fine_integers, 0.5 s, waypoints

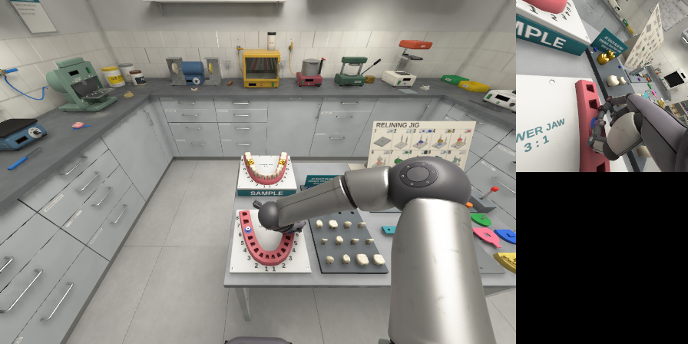R 445 -106 13, 0 1 -100, 49 -87 -1, 3, tips 15 27 91, 20 47 92, 6 38 53, -9 36 47. Base. Camera 135 2 568, 74 1 -67, 2 -100 0
44519,-10627,1262,-30343,-7861,5,288,1530,2669,9064,2016,4653,9171,574,3781,5289,-852,3580,4730,0,0,0

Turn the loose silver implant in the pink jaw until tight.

44309,-10465,1326,-30519,7287,17,0,1759,3857,8526,1729,3695,8478,575,3732,5325,-850,3583,4722,-4,-6,-1
